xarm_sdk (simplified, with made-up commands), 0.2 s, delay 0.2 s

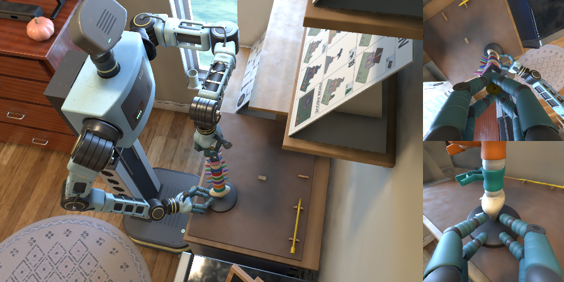R 325 -114 813, 76 53 -38, 57 -82 0, 20, tips 18 -18 131, 19 18 131, -19 18 132, -19 -18 131. L 358 -77 1172, 0 0 -100, -46 -89 0, 0, tips 20 1 130, 19 -5 131, -19 -1 130, -19 6 132. Base. Camera 589 -631 2257, -19 47 -87, 97 24 -8
right.set_servo_cartesian([324.8, -113.8, 812.8, 179.4, -67.9, 35.3])
right.set_gripper_position(151)
right.move_thumb(18.4, -18.2, 131.2)
right.move_index(18.6, 17.8, 130.7)
right.move_middle(-18.6, 18.0, 131.5)
right.move_ring(-18.6, -18.0, 131.4)
left.set_servo_cartesian([357.6, -76.8, 1172.0, 179.9, 0.1, -27.3])
left.set_gripper_position(0)
left.move_thumb(20.0, 1.0, 129.8)
left.move_index(18.6, -5.3, 131.5)
left.move_middle(-18.6, -0.8, 129.8)
left.move_ring(-18.6, 5.9, 131.8)
base.move(0.0, 0.0, 0.0)

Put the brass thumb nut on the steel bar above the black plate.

right.set_servo_cartesian([324.8, -113.6, 811.2, 179.4, -67.7, 35.4])
right.set_gripper_position(152)
right.move_thumb(18.5, -17.7, 130.7)
right.move_index(18.6, 18.0, 130.7)
right.move_middle(-18.6, 17.4, 131.7)
right.move_ring(-18.6, -18.2, 130.9)
left.set_servo_cartesian([369.4, -83.2, 1164.1, 179.9, -0.2, -27.4])
left.move_thumb(19.0, -7.0, 125.8)
left.move_index(18.6, 11.6, 122.5)
left.move_middle(-18.6, 12.2, 122.8)
left.move_ring(-18.6, -12.0, 122.8)
base.move(0.0, -0.1, 0.0)
